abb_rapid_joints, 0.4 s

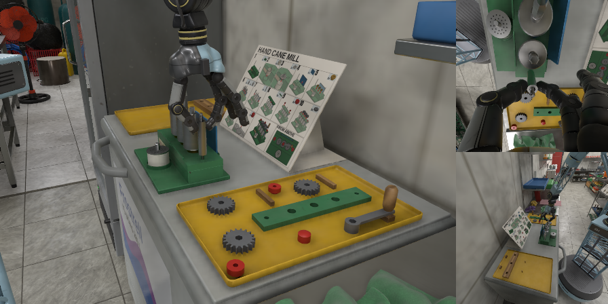R joints 45 32 -26 125 33 26 -49, 267 -493 1013, 3 -5 -100, 65 -75 6, 14, tips 0 -20 176, 30 95 176, 0 18 178, -30 94 176. Torso joints 630. Base. Camera -492 -784 1286, 88 26 -39, 29 -96 0
MoveAbsJ [45.4,31.5,-26.1,125.3,33.4,26.2,-48.8], vmax, fine, tool0;
g_MoveTo 14.3;
Set_thumb [0.0,-19.8,176.2];
Set_index [30.3,94.6,176.2];
Set_middle [0.0,17.7,177.9];
Set_ring [-30.3,94.4,176.2];
Set_torso [629.6];
Set_base [0.0,0.0,0.0];

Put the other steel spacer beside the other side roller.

MoveAbsJ [46.1,32.9,-25.5,125.5,36.2,24.8,-51.5], vmax, fine, tool0;
g_MoveTo 0.0;
Set_thumb [0.0,-8.2,172.1];
Set_index [30.3,94.4,176.2];
Set_middle [0.0,1.7,170.8];
Set_torso [630.5];
Set_base [0.0,-0.1,0.0];
